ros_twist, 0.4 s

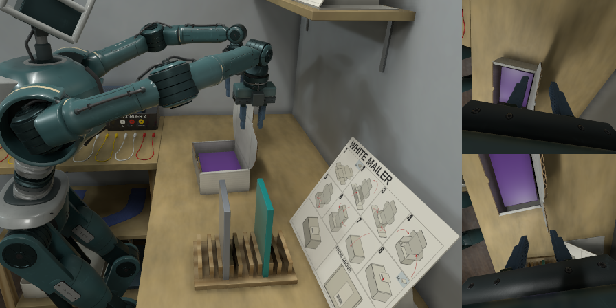R 566 -68 258, -1 12 -99, 100 1 -1, 40. L 588 261 249, -2 -1 -100, 100 -1 -2, 40. Base. Camera 294 -1061 664, 19 88 -44, 98 -20 2

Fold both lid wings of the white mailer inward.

right_twist: {linear: {x: 0.022, y: 0.004, z: -0.004}, angular: {x: 0.09, y: 0.03, z: -0.06}}
right_gripper: {position: 0.041}
left_twist: {linear: {x: 0.000, y: 0.000, z: 0.000}, angular: {x: 0.00, y: 0.00, z: 0.00}}
left_gripper: {position: 0.040}
cmd_vel: {linear: {x: 0.000, y: 0.000}, angular: {z: 0.000}}
